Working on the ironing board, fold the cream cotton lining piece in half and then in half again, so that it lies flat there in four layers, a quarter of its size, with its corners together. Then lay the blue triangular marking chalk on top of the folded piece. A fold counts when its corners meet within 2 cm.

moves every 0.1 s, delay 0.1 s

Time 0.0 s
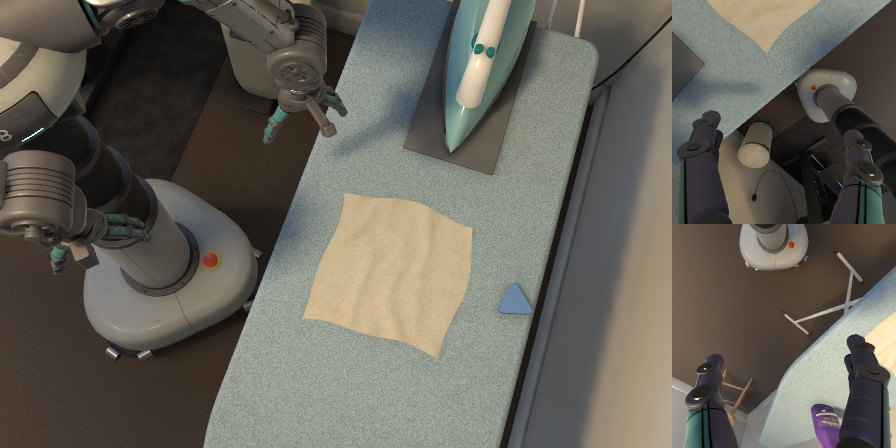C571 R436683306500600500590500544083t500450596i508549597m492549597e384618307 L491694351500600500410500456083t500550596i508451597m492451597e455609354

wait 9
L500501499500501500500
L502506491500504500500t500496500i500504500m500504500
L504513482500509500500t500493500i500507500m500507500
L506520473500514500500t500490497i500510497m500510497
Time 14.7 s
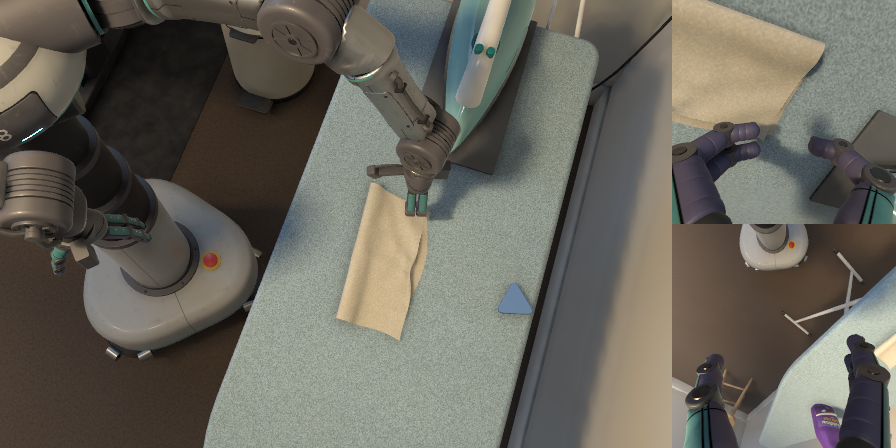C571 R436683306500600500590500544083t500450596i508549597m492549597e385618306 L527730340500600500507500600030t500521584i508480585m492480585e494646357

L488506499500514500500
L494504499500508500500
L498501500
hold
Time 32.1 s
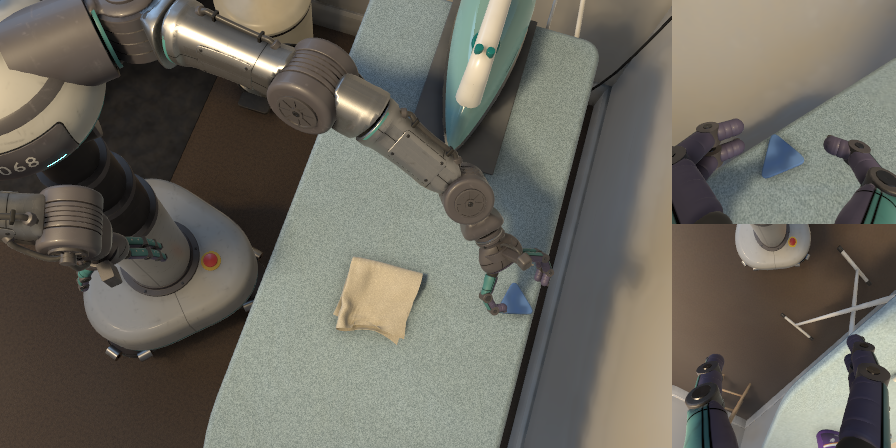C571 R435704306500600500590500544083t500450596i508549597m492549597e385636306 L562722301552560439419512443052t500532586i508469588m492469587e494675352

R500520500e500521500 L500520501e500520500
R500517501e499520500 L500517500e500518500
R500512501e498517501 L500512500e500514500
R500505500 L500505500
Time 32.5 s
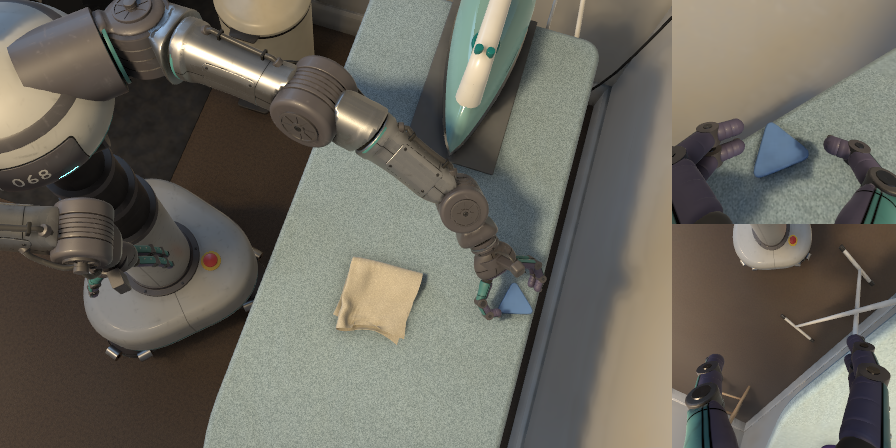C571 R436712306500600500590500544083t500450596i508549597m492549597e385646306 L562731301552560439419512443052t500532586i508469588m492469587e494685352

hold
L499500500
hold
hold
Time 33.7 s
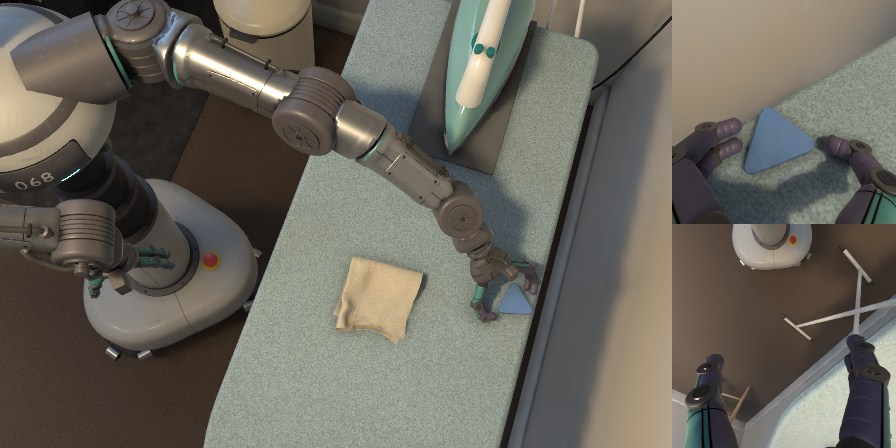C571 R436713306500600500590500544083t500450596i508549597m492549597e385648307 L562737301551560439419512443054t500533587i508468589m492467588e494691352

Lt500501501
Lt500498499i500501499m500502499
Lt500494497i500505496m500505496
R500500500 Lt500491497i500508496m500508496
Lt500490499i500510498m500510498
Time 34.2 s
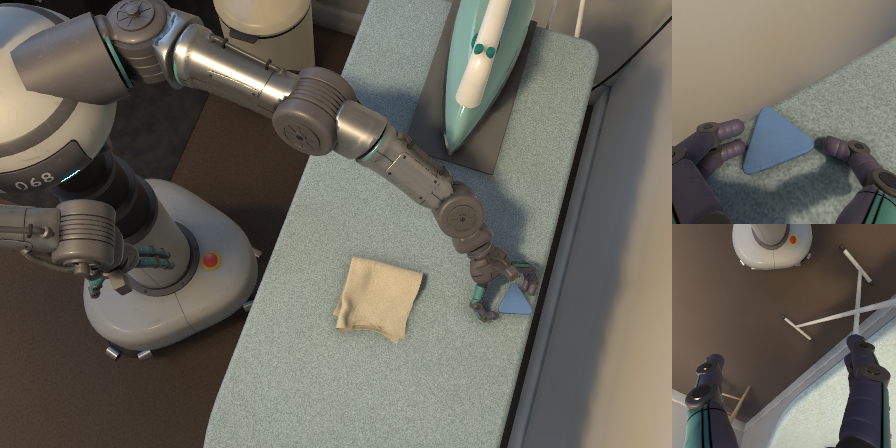C571 R436713306500600500590500544083t500450596i508549597m492549597e385648307 L562737301551560439419511443047t500530585i508471586m492471586e494691353

Lt500497499i500504499m500504499
Lt500496499i500505499m500506499
Lt500495498i500505498m500508498
L500500500m500507499
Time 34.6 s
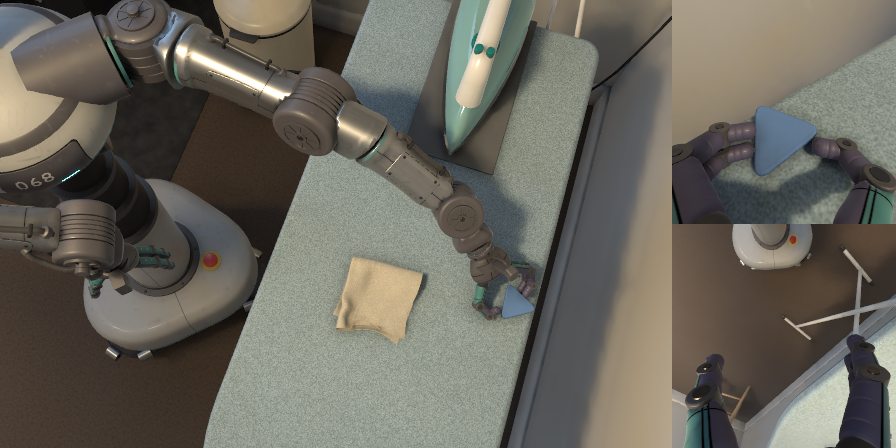C571 R436713306500600500590500544083t500450596i508549597m492549597e385648307 L562738302552560439419512443034t500523583i508478585m492477584e494691353

L500499500t500496499i500504499
L500496500t500497500i500503500m500504500
L499492500
L497488500t500500501i500500501m500500501
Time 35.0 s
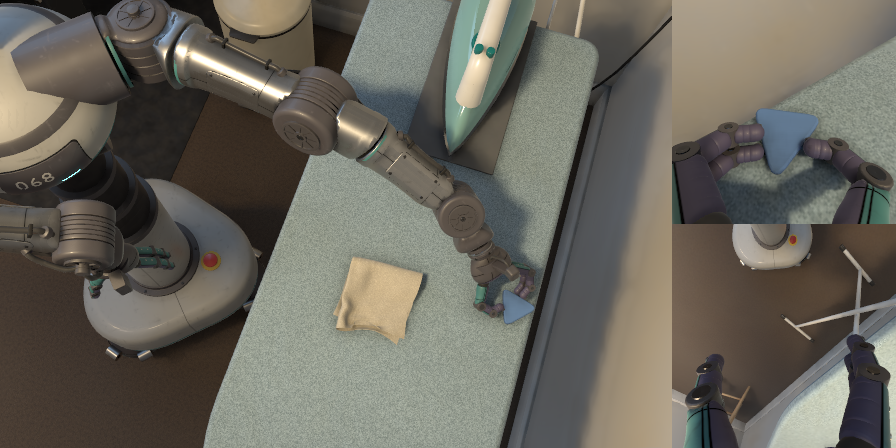C571 R436713306500600500590500544083t500450596i508549597m492549597e385648307 L562737301552560439419512443023t500518582i508483583m492483583e494691353

L495486500t500504501i500497501m500496501
L493487501t500504501m500496501
L495492501
L498497500
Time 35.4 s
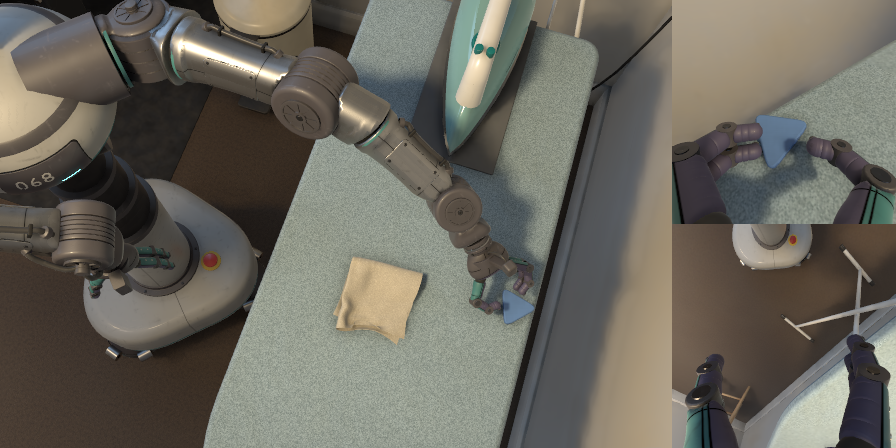C571 R436713306500600500590500544083t500450596i508549597m492549597e385648307 L560731302552560439419512443029t500520584i508481584m492480584e495683354

hold
hold
L501500499500497500500t500503500i500496500m500497500
L503502497500492500500t500506500i500493500m500493500
L505503495500488500500t500509501i500490502m500491502
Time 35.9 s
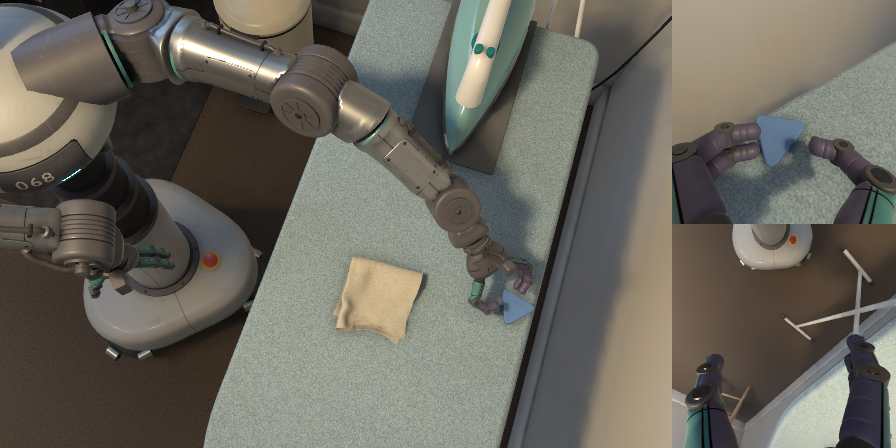C571 R436713306500600500590500544083t500450596i508549597m492549597e385648307 L560731302553560440420512441031t500522584i508480584m492479584e494682354

L506504494500487500500t500510504i500489504m500489504
L505503494500487499500
L504503495499488499500i500496502m500496502
L503503496499492499500
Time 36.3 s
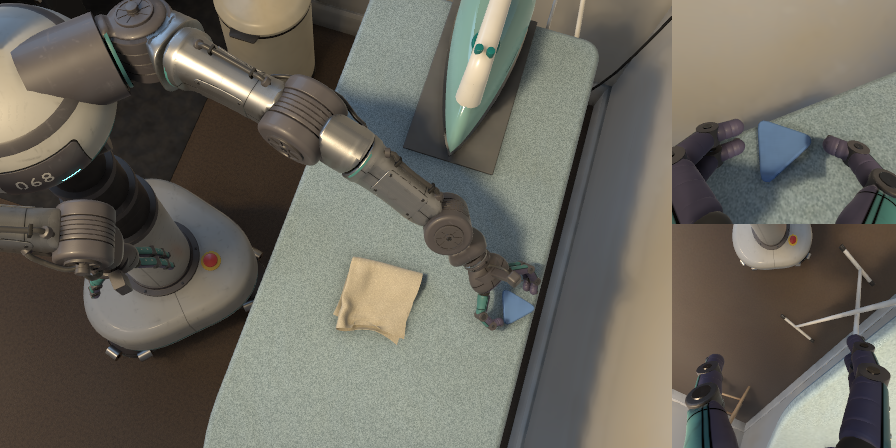C571 R436713306500600500590500544083t500450596i508549597m492549597e385648307 L562733299563560451432512427053t500532587i508468588m492468588e490686346

L501503497499496499500
L500505499
L500507500500499500500
L500508501
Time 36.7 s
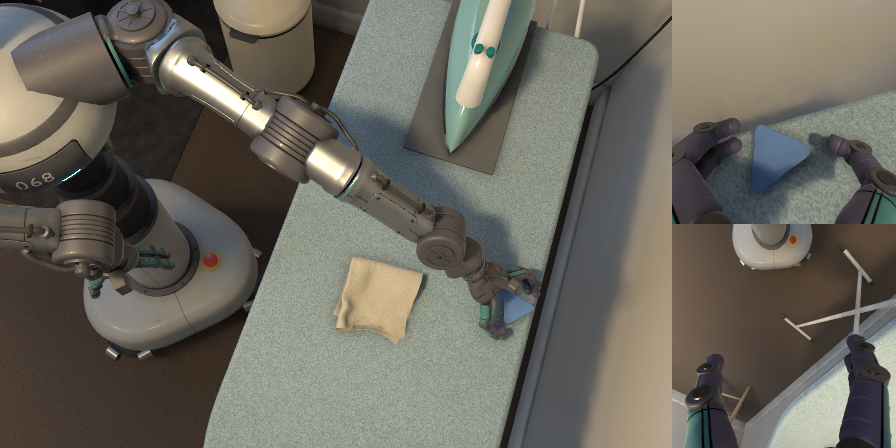C571 R436713306500600500590500544083t500450596i508549597m492549597e385648307 L563734298568558455438512422056t500534588i508467588m492467588e488691342

L500507501
L500504501
hold
hold
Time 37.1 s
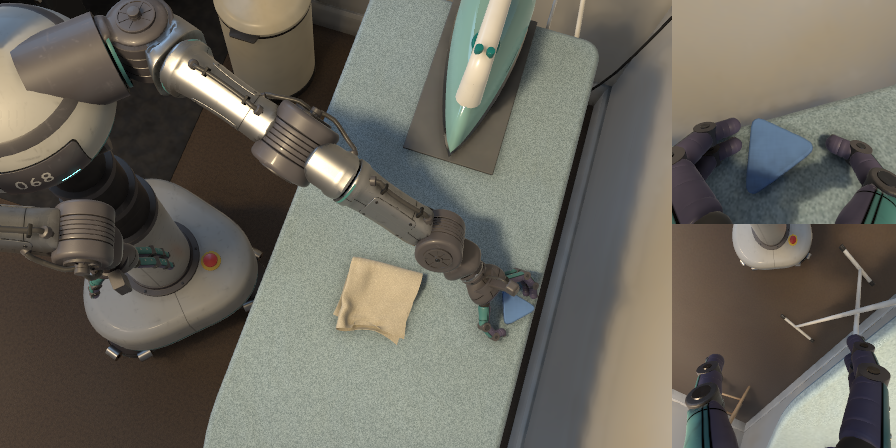C571 R435713306500600500590500544083t500450596i508549597m492549597e385648307 L563737298568558456439512422056t500534587i508467588m492467589e488693343

L500502502t500501501
L499501503
hold
L499502502
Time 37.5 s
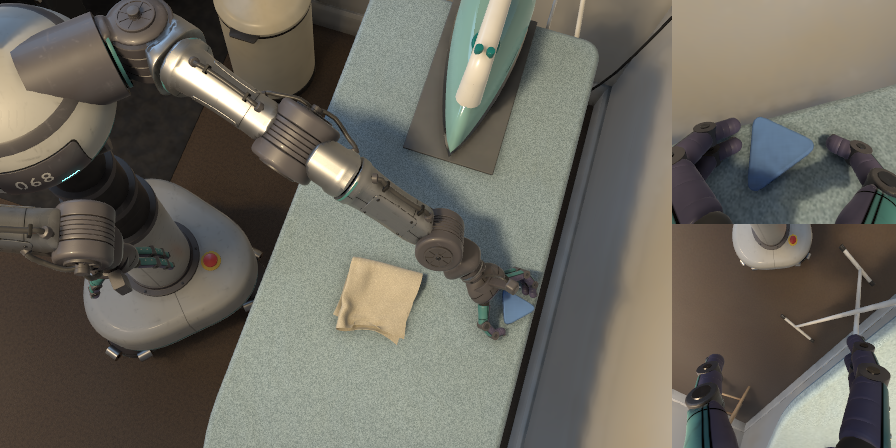C571 R436713306500600500590500544083t500450596i508549597m492549597e385648307 L563737298568558456439511421056t500534588i508467588m492467589e488692343

hold
hold
L499496501
L499489501
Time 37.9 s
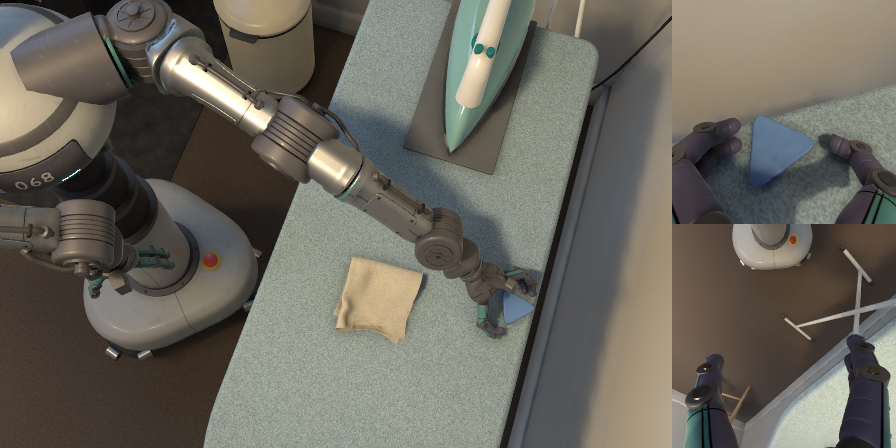C571 R436713306500600500590500544083t500450596i508549597m492549597e385648307 L563737299568558456439511422056t500534588i508467588m492467589e489691343

L498485501503501503500
L496486502504501506500
L497491501503500504500
hold
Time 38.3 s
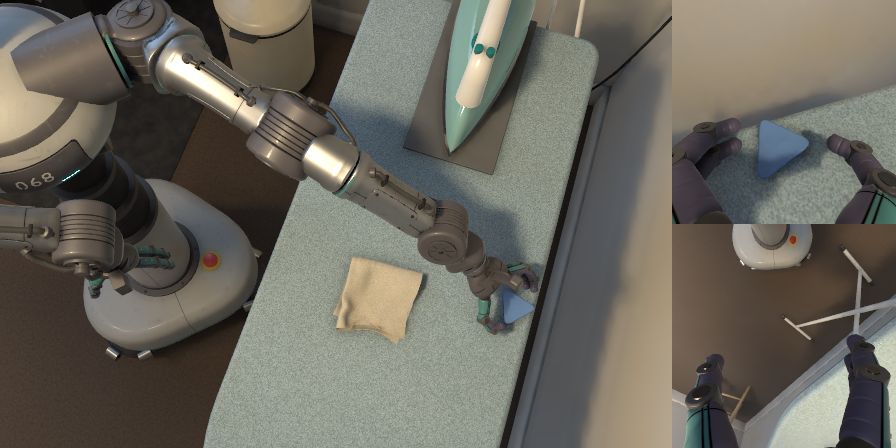C571 R436713306500600500590500544083t500450596i508549597m492549597e385648307 L562731299564564458438511423056t500534588i508467588m492467589e488686342

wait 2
Lt500500501i500499501m500499501
Lt500504504i500495504m500495504
Lt500509507i500490507m500490507
Lt500512506i500490507m500490507
Lt500510504i500492505m500492505
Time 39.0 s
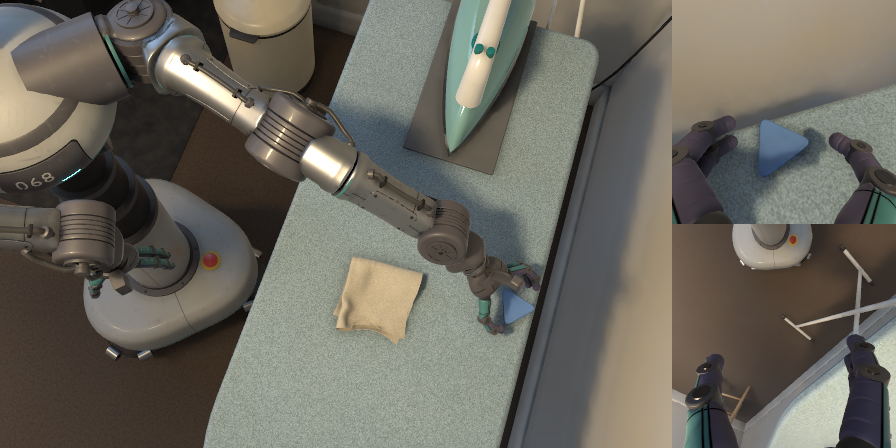C571 R436713306500600500590500544083t500450596i508549597m492549597e385648307 L562731299564564458438512423067t500539592i508461593m492461593e487686341

Lt500507501i500494502m500494502
hold
Lt500501500
hold
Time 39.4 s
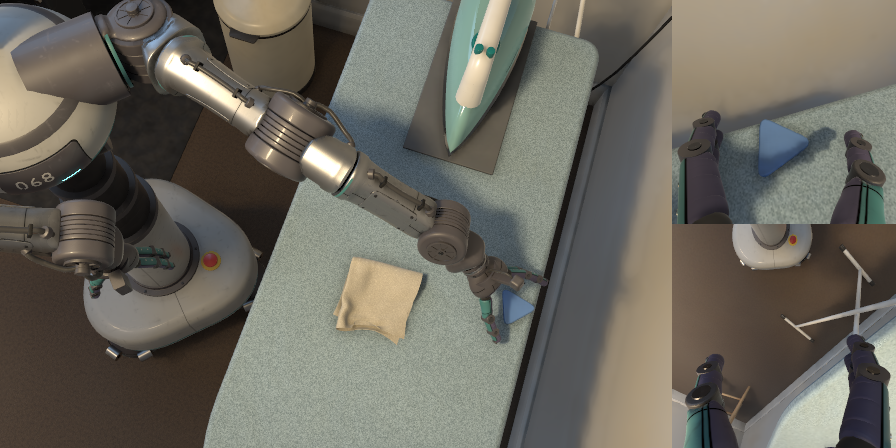C571 R436713306500600500590500544083t500450596i508549597m492549597e385648307 L562731299564564458438512423083t500550596i508450597m492450597e487686341

Lt500496500i500504500m500504500
L500501500t500492500i500507500m500507500
L500502500t500490500i500510500m500510500
L500502501t500489500i500510500m500510500
L500502501t500491500i500510500m500510500
L499502500t500493500i500509500m500509500
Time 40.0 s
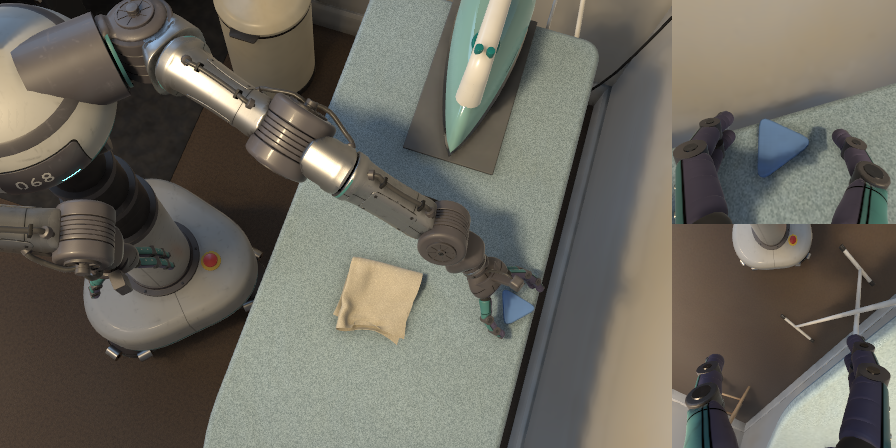C571 R436713306500600500590500544083t500450596i508549597m492549597e385648307 L562732299564564458438512423067t500539596i508461597m492461597e487686342

L499503500t500495500i500504500m500503500
L500503500i500499500m500499500
L500503500t500501501i500503500m500503500
L500503500t500504500i500501500m500500499
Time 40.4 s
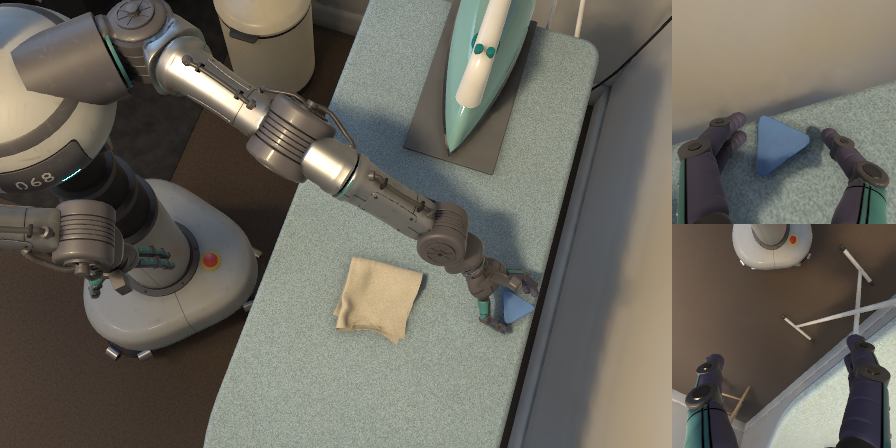C571 R436713306500600500590500544083t500450596i508549597m492549597e385648307 L562733299564564458438512423054t500532596i508468597m492467597e487687342

L500503500t500500499i500502499m500502499
L500503500
L500503500t500492500i500504500m500505500
L500503500t500498500i500500501m500501500
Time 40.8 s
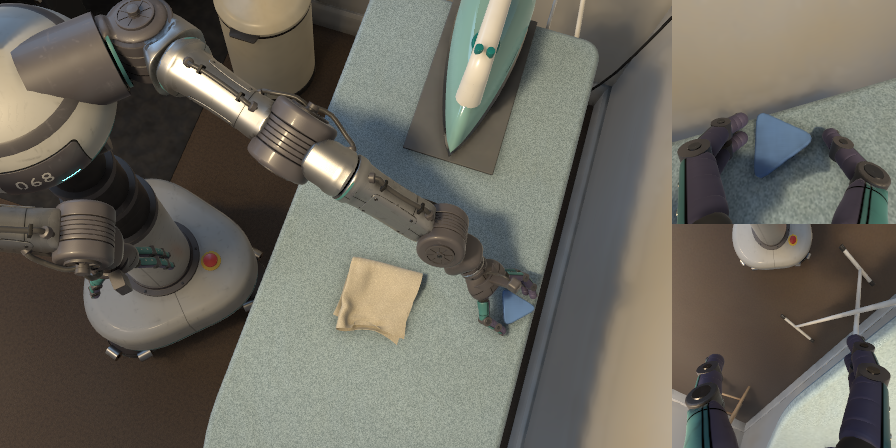C571 R436713306500600500590500544083t500450596i508549597m492549597e385648307 L562735299564564458438512423053t500533596i508470597m492469596e488689342

L499503500i500499500
Li500499500
Lm500499500
hold
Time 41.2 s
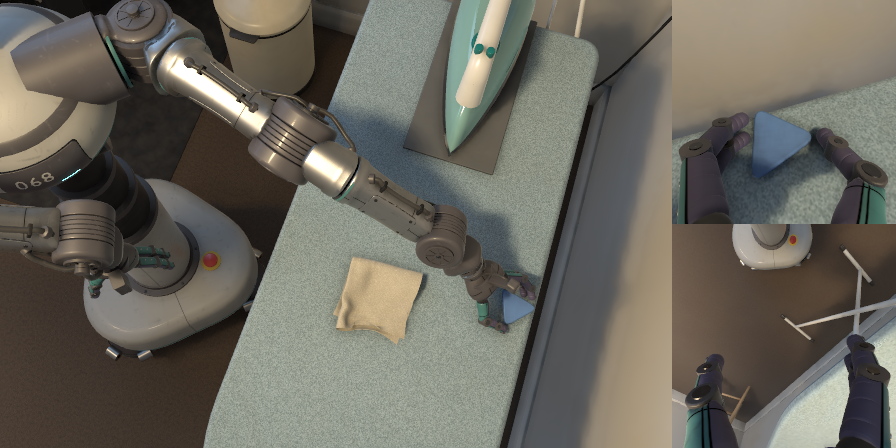C571 R436713306500600500590500544083t500450596i508549597m492549597e385648307 L562735299564564458438511422048t500529596i508470597m492470596e488689342

Lt500503500
L500501501500500501500t500498500i500503500m500504500
L500501501499500501500t500495500i500505500m500505500
Lm500505500
L500501501t500495500i500505500m500505500
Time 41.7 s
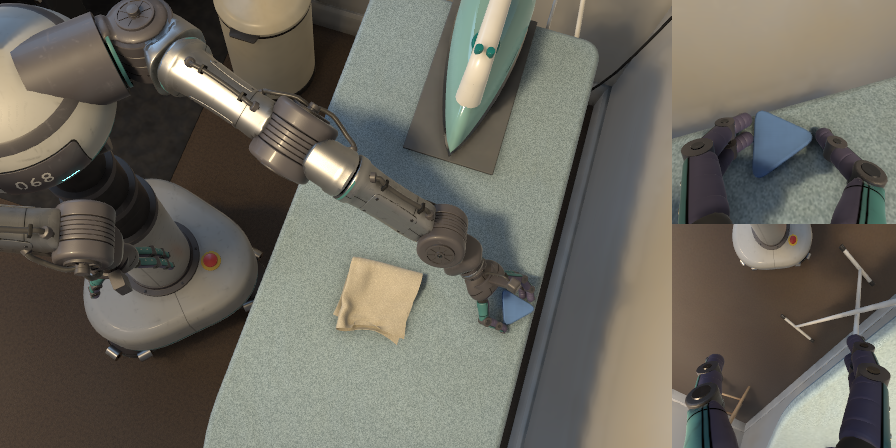C571 R436713306500600500590500544083t500450596i508549597m492549597e385648307 L562736299564564457438510422043t500528596i508473597m492473596e488689342

Lt500498500i500502500m500502500
Lt500494499i500504499m500505499
L500501500500500501500t500491498i500505499m500508499
Lt500492499
Lt500492499i500505500m500510500
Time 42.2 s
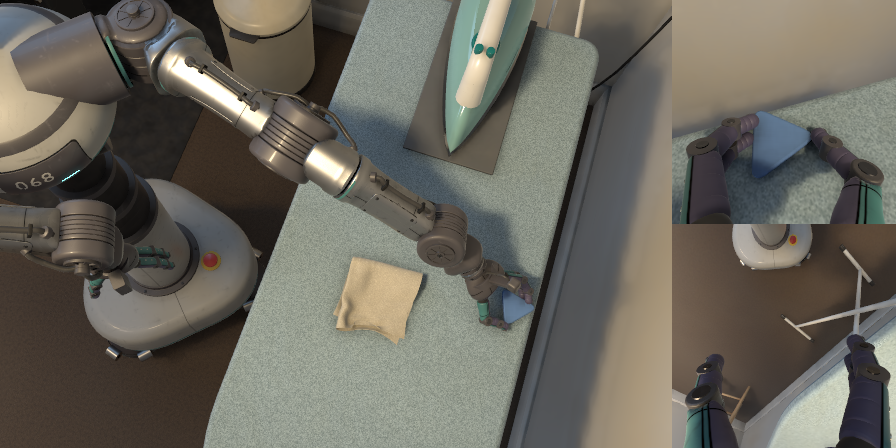C571 R436713306500600500590500544083t500450596i508549597m492549597e385648307 L562736299564564457438510422037t500524596i508478596m492473596e488690342

Lt500492499m500510499
L500499501m500511499
L500496501t500492499i500502500
L498491500t500494499i500500499m500510499
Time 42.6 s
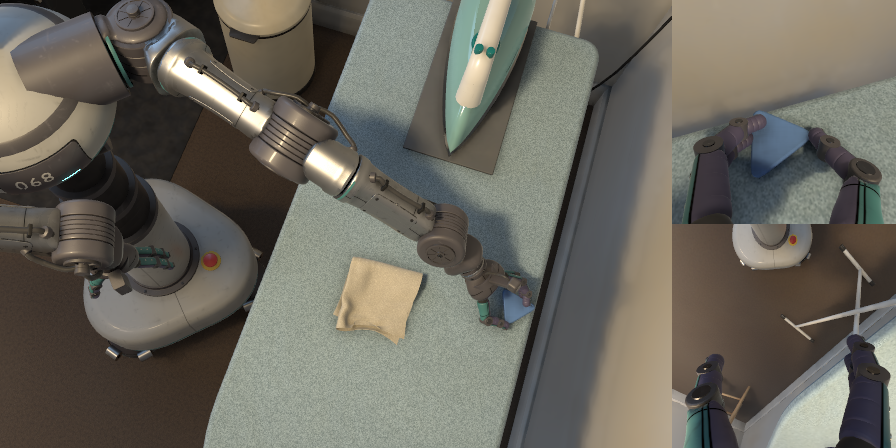C571 R436713306500600500590500544083t500450596i508549597m492549597e385648307 L562736299563564457438510422034t500523596i508482596m492473597e488689342

L495487500t500497500i500498500m500508500
L492486500
L489487500m500509499
L490490500
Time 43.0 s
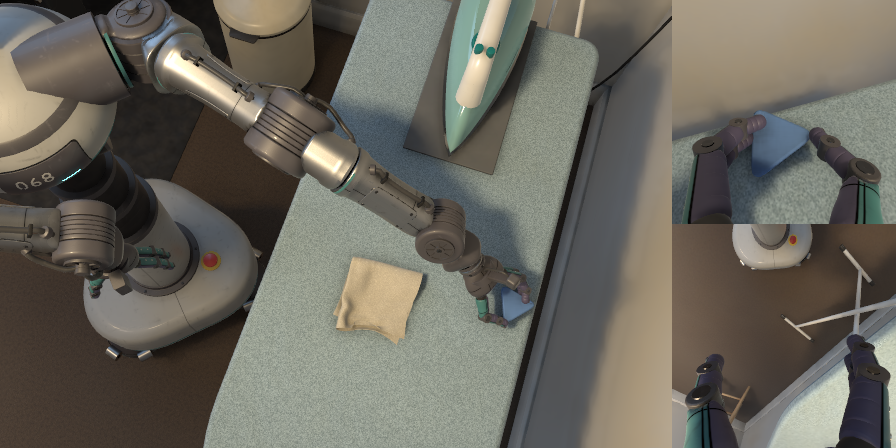C571 R436713306500600500590500544083t500450596i508549597m492549597e385648307 L560731299563564457438510422035t500524596i508482596m492474597e487682342

hold
L499499500
hold
hold
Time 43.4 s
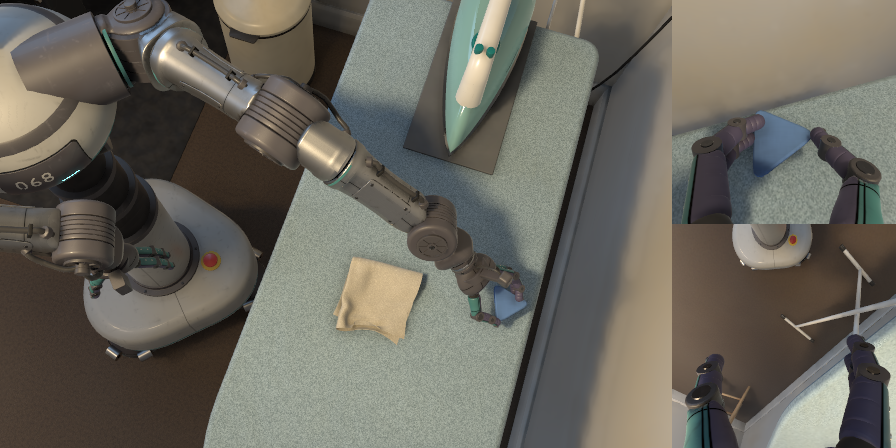C571 R436713306500600500590500544083t500450596i508549597m492549597e385648307 L557728299563564457438510422036t500525596i508481596m492474597e486677342

L489495500
L478491500
L467490500
L460491499
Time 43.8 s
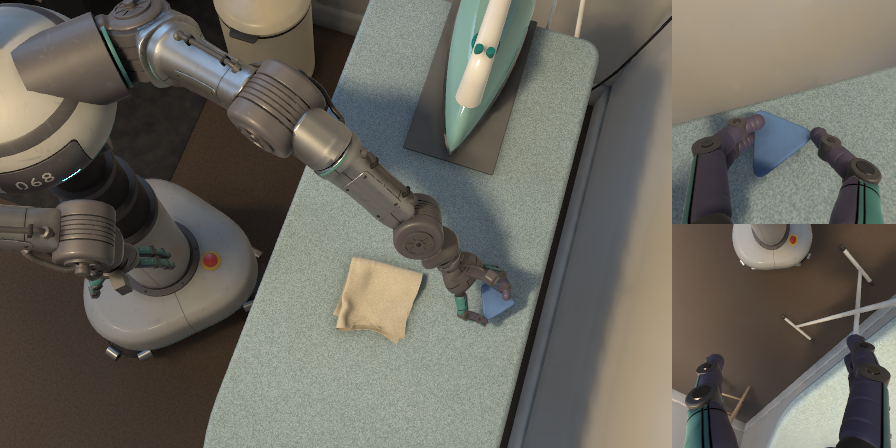C571 R436713306500600500590500544083t500450596i508549597m492549597e385648307 L551726299564564457438510422036t500525596i508481596m492474597e484671343

L456494499
L454498500
L454500500
L455502499
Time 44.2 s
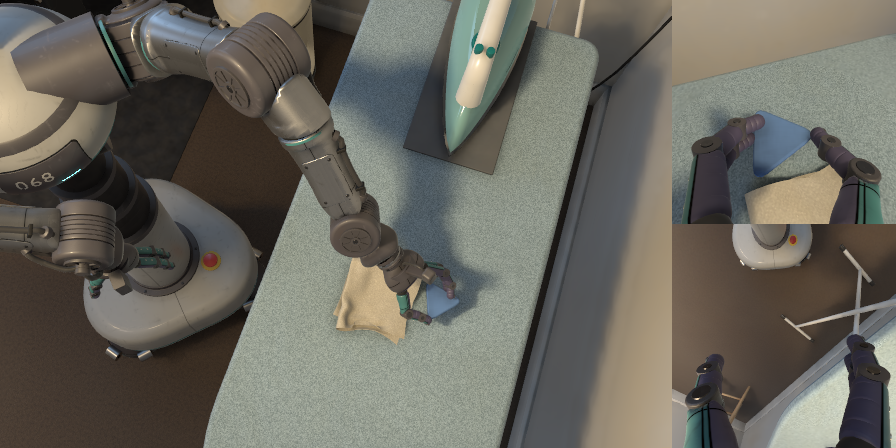C571 R436713306500600500590500544083t500450596i508549597m492549597e385648307 L531724299564564457438510422036t500525596i508481596m492474597e481658349

L461508499
L469514500
L482518500
L493518500
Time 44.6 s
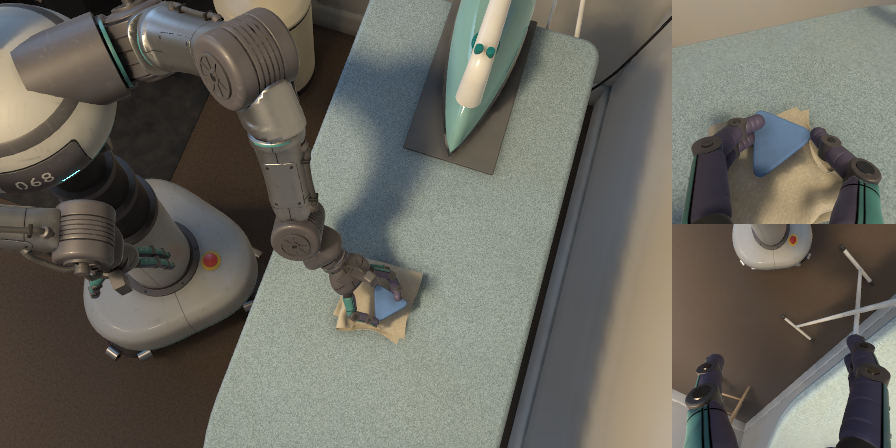C571 R436713306500600500590500544083t500450596i508549597m492549597e385648307 L516728299564564457438510422036t500525596i508481596m492474597e478655349

L498516500
L500512501
hold
L500501500t500494499m500507499
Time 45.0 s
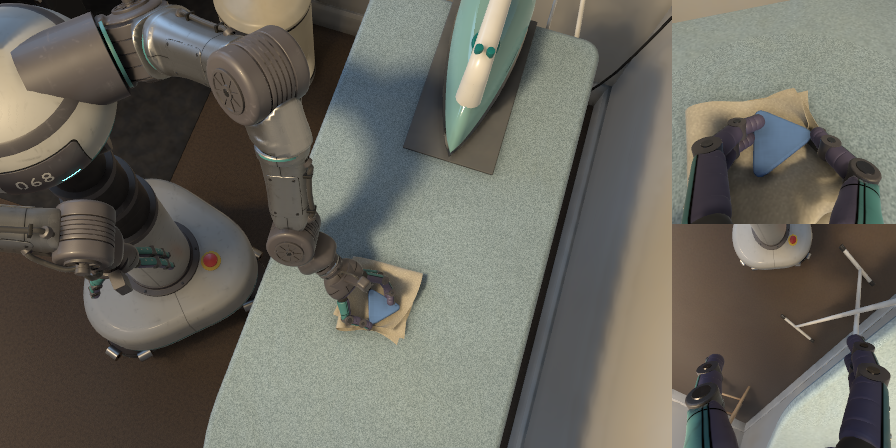C571 R436713306500600500590500544083t500450596i508549597m492549597e385648307 L515735299563564457438510422036t500525596i508481596m492474597e480660347

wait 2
Li500499500
Lt500497500i500497501m500504500
Lt500503500i500492501m500499500
Lt500506500i500490501m500496500
Lt500506500i500492500m500496500
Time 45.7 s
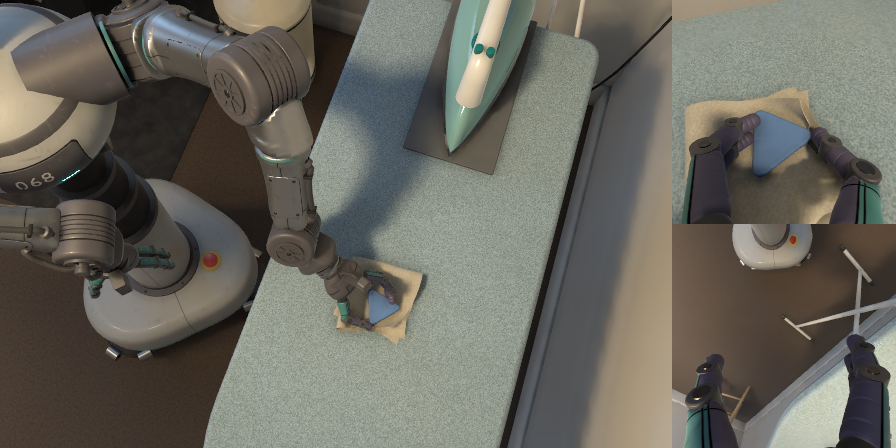C571 R436713306500600500590500544083t500450596i508549597m492549597e385648307 L515735299563564457438510422040t500526596i508476597m492473597e481660347

hold
hold
hold
L500499500
L500494500
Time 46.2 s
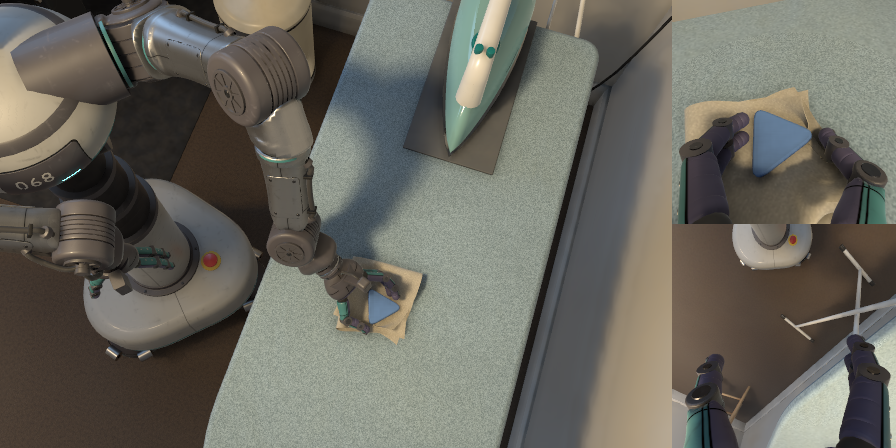C571 R436713306500600500590500544083t500450596i508549597m492549597e385648307 L515735299563564457438510422050t500531596i508470597m492470597e481660347

L500489500
L499483501
L498476502
L495469505
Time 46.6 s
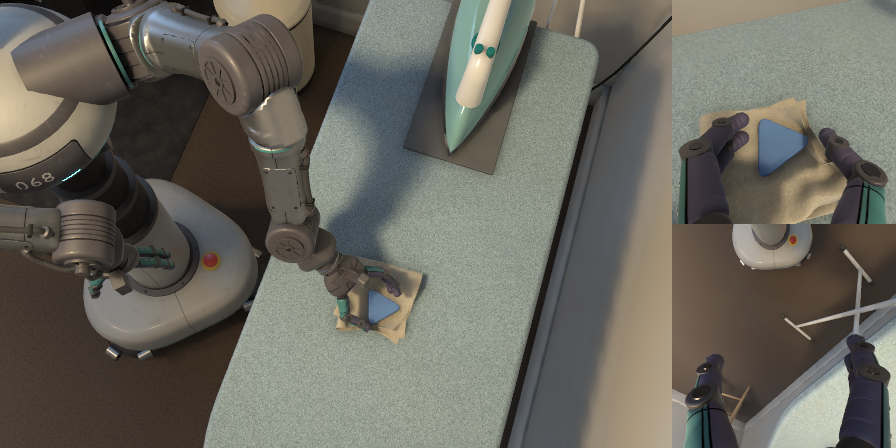C571 R436713306500600500590500544083t500450596i508549597m492549597e385648307 L515729300563564457438510422050t500531596i508470597m492470597e479656348

L491464509
L487463513
L486466515
L487472513
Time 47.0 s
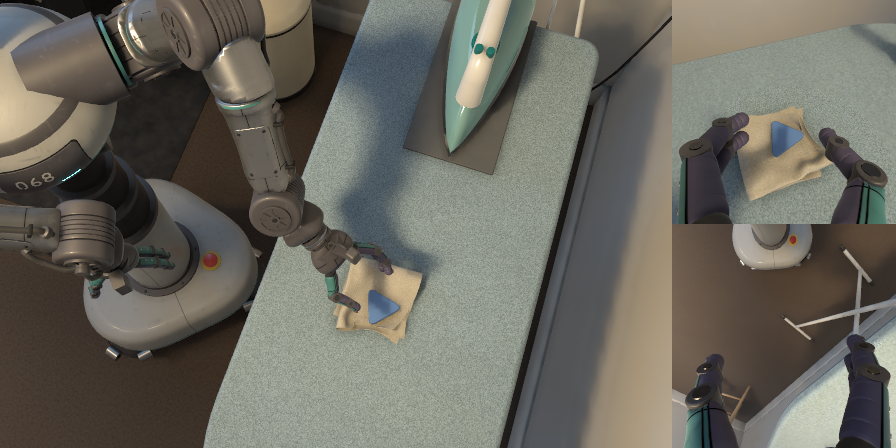C571 R436713306500600500590500544083t500450596i508549597m492549597e385648307 L510713304563564457438510422050t500531596i508470597m492470597e470645355

L490479510
L495489505
hold
L500499500
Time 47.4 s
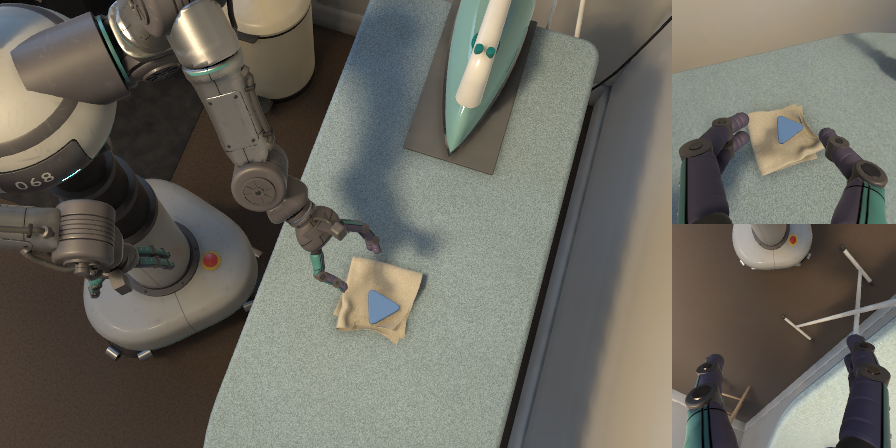C571 R436713306500600500590500544083t500450596i508549597m492549597e385648307 L507706308563564457438510422050t500531596i508470597m492470597e462638360

hold
L501501499
L504510496
L508520492500499500500
